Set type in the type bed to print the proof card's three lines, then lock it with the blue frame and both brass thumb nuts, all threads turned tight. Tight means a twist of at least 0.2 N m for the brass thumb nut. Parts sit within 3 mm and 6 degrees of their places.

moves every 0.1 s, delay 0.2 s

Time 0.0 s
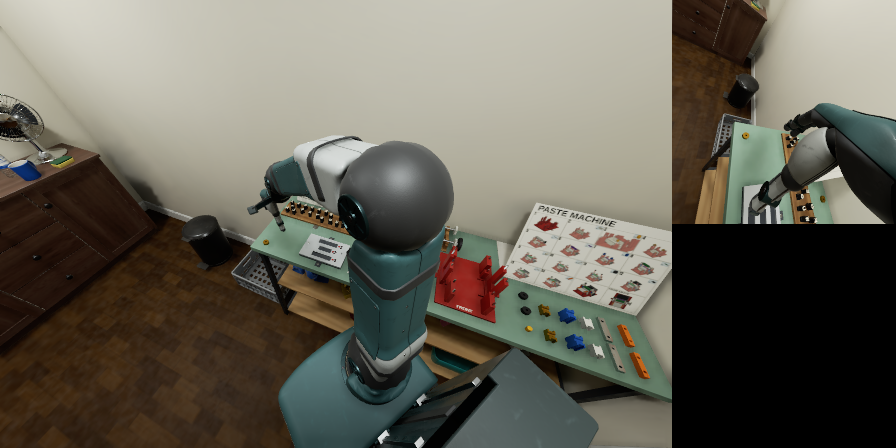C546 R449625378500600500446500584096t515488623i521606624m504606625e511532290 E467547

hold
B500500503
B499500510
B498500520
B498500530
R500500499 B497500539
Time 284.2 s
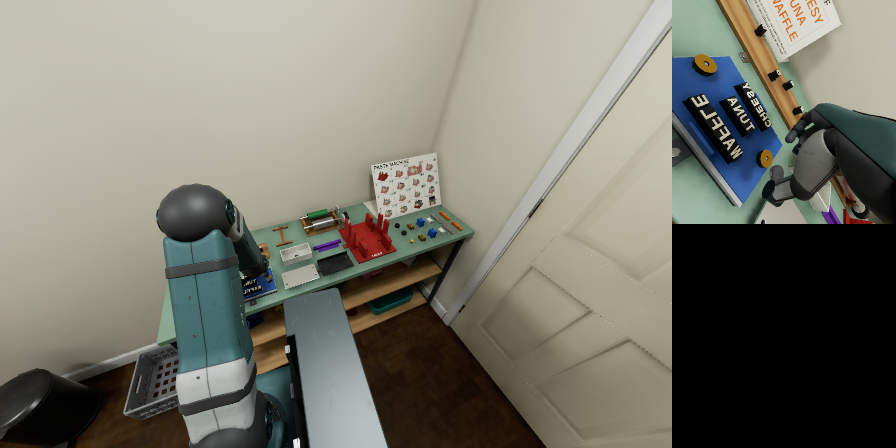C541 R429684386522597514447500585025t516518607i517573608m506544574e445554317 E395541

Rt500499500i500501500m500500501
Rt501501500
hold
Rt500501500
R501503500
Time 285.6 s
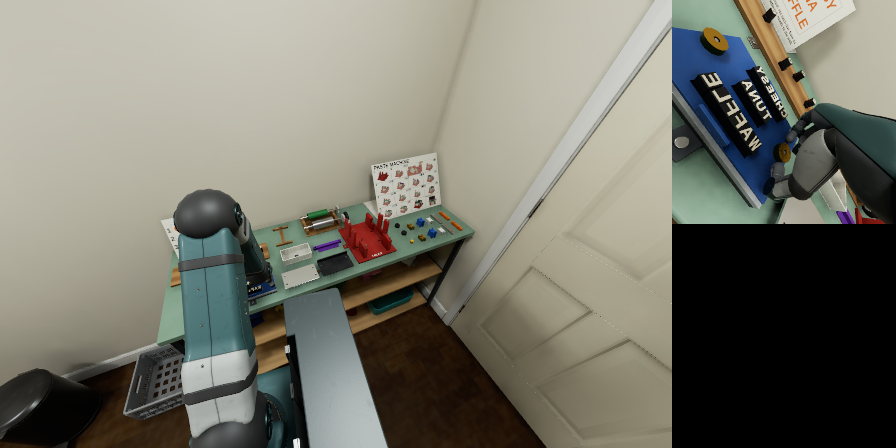C541 R430694387522597514448500585021t516521606i517572607m506544575e444561325 E395541

Rt501505500i501496501
hold
Ri501495500
Rt500502500i500495500
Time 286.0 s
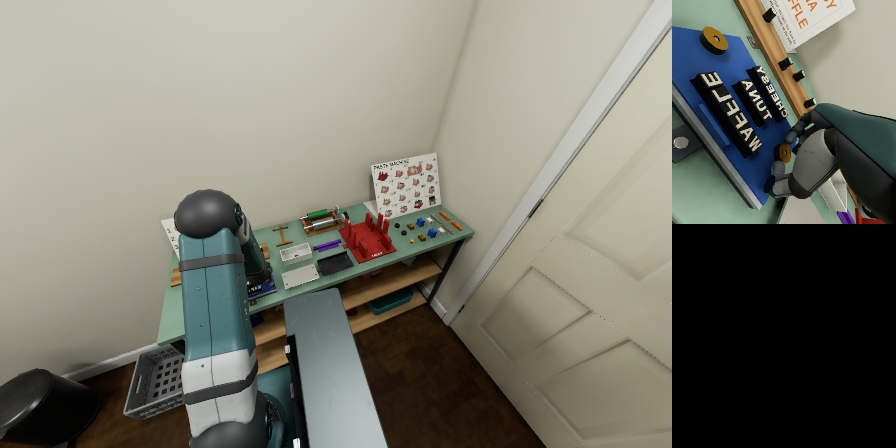C541 R430694387522597514448500586016t517525606i517569607m506544575e444561325 E395541

Ri500495500
Rt499497500i500496501
Rt500501499i500497499m500500499
Rt500507497i501493497m500500497
Rt501513495i502489494
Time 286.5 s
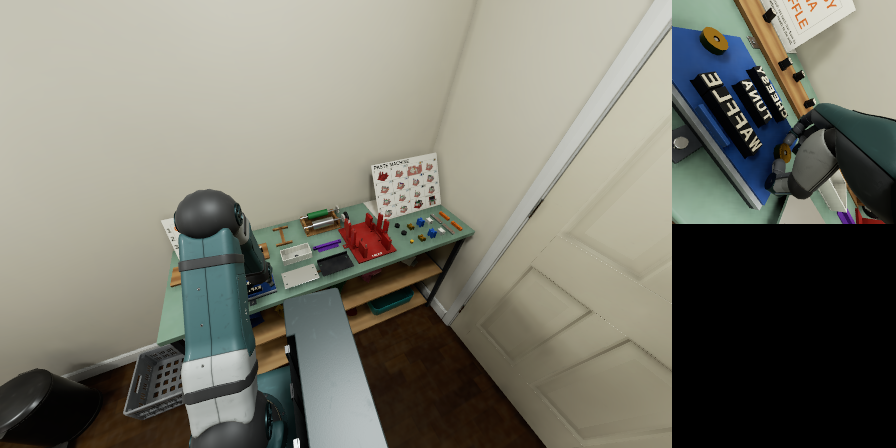C541 R430694387522597514448500585013t517525606i518564608m506543575e444561325 E395541

R501501499m500500497
Rt501513495i502487494m500500497
Rm500500497
Rm500500497
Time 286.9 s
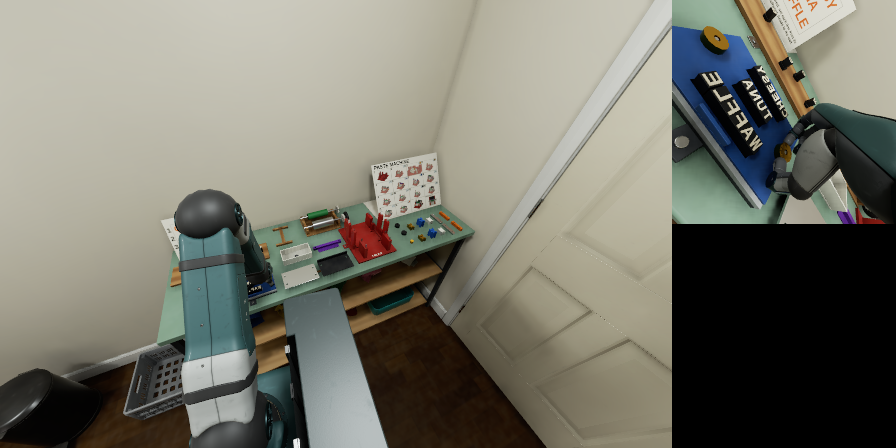C541 R430694387522597513448500586010t517528606i518564607m506544571e444561325 E395541

Rm500500497
hold
R500501500499503502500m500500497
R501501501497507505500
R501501501497509506500t502512495m500500497
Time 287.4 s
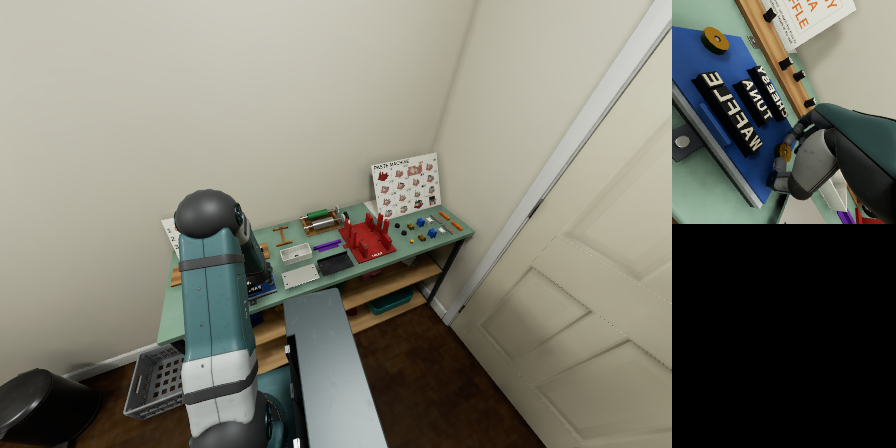C541 R430694387522597513449500586010t517529606i518564607m506544567e444561325 E395541

R501501500497511507500
R500501500497511508500
R500501500497511508500m500501499
R501501500497511508500
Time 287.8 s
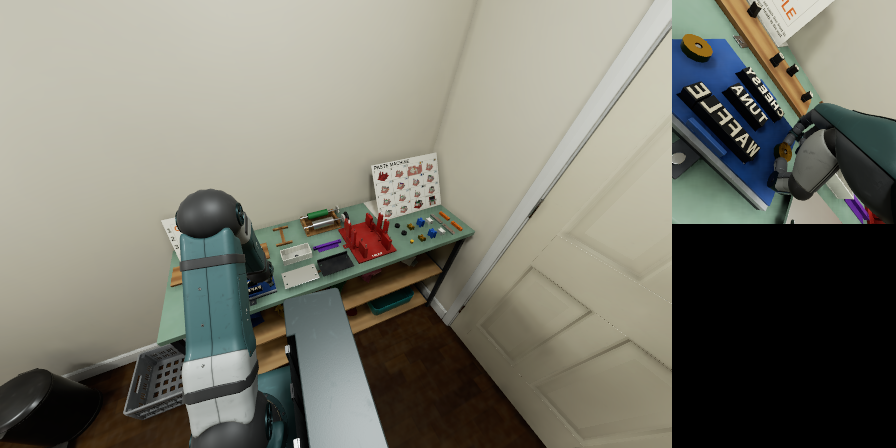C541 R430694387514599506461500592009t515529606i518564607m506544564e445561325 E395541

R501501500498512508500
R501501500498512508500
R501501500498511508500
R502501500499511508500
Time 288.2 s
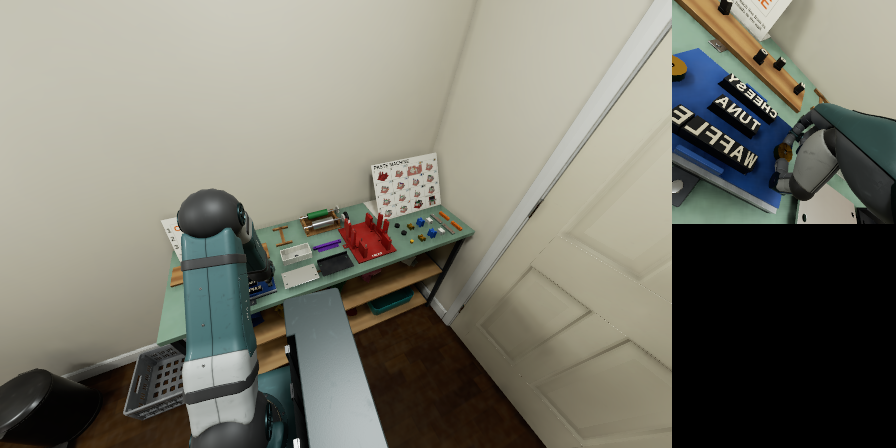C541 R429694386502600501477500597010t514529606i518564607m506545563e445561325 E395541

R502502500499512508500
R502502500499512508500
R502502500500512508500
R502502500500512508500t507512494i502487494
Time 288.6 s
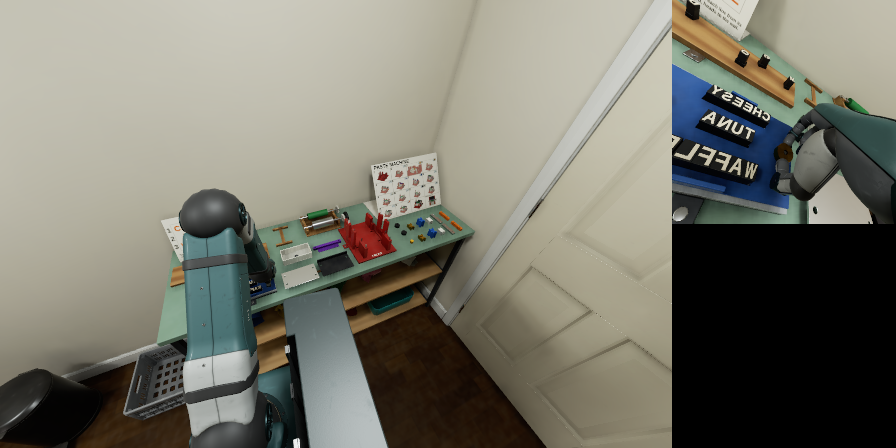C541 R429694386491600500494500600010t513529606i518564607m506545563e446561325 E395541

R502502500500511508500
R501502499500510508500
R501502500500509507500
R501502500500506504500
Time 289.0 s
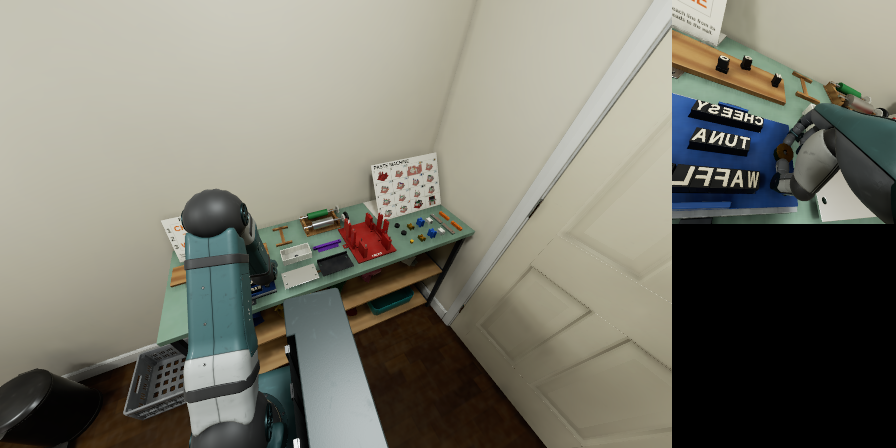C541 R429694386479598503509499600010t513529606i518564607m506545563e446561326 E395541

hold
hold
R499500500500500500500
hold
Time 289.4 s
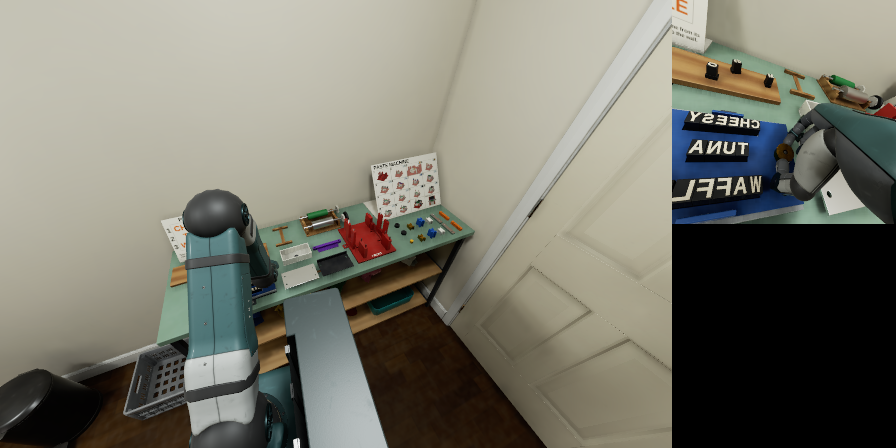C541 R428694386474597504515500599010t513529606i518564607m506545563e446562326 E395541

hold
Rt508512494
Rt506508497i502490496
R501501500t502503499i501497499
R502502500t499499500i500501500
Rt498496501i499503500
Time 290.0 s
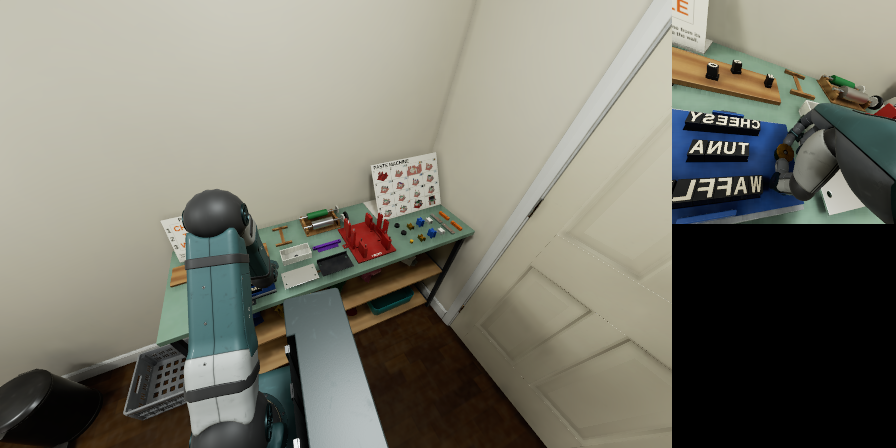C541 R428694386474597505515499599010t514529606i518565608m506545563e446562326 E395541

Rt499494501i499506500m500500501
Rt501492501i499508500m500499505
Rt503491501i499505500m500500506
R501501500t504491501m500500506
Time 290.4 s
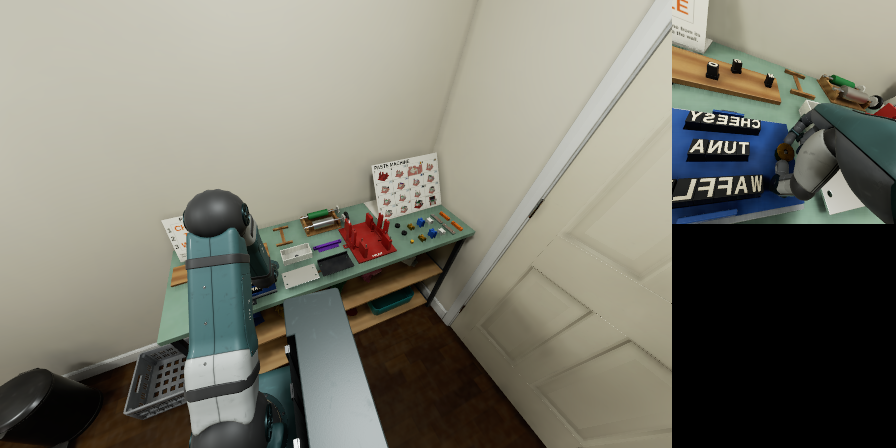C541 R429694386475597504516500599016t513526606i517570608m506544564e446562326 E395541

R501501500500501500500t504493501m500500506
Rm500499505
R500501500500500500500t500499500i500499500
R499501500t499503499i500497499m500500501
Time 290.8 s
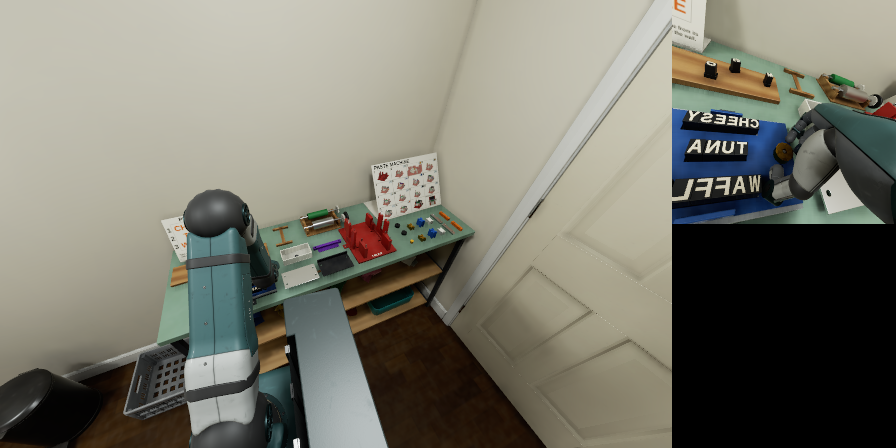C541 R429695386474597504516500599025t518518607i517573608m506544572e446562326 E395541

Rt499506499i501495498m500500497
Rt500507499i501494498
Rt500501501i500502501m500500502
R500500500500496497500t500499501m500500503
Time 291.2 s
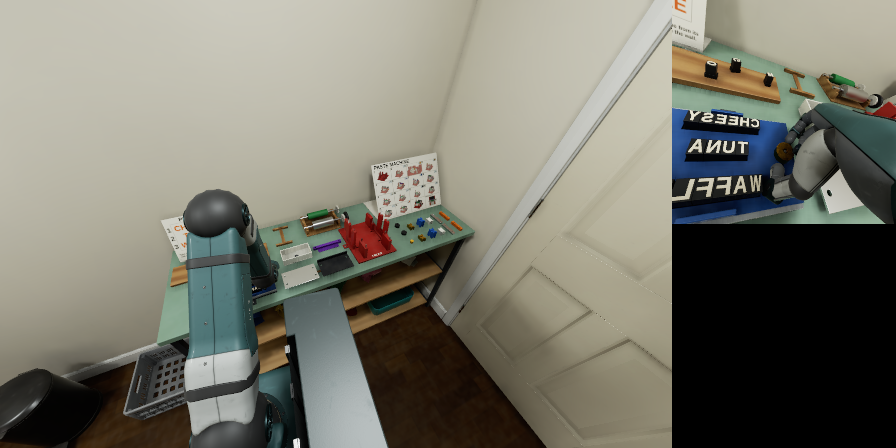C541 R429695386474597504516500599018t517522606i517568606m506543571e446562326 E395541

R500499500499492493500i499505501
R500499500499488491500
R499500501500486489500t499499500
R499500501501485489500
